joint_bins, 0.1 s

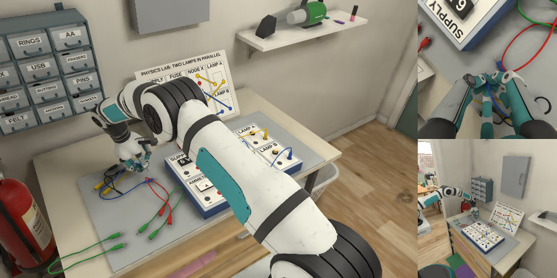R joints -10 67 57 -19 62 -65, 741 48 60, -3 -29 -96, 9 95 -29, 8, tips 0 -13 149, 13 -4 144, 7 10 149, -7 8 148, -11 -4 142. Torso joints 729. Base. Camera -35 255 811, 66 -41 -63, -52 -85 1

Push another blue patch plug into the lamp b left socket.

128 128 128 128 128 128 0 128 132 126 126 129 128 128 128 128 128 128 128 129 128 128 128 128 128 128
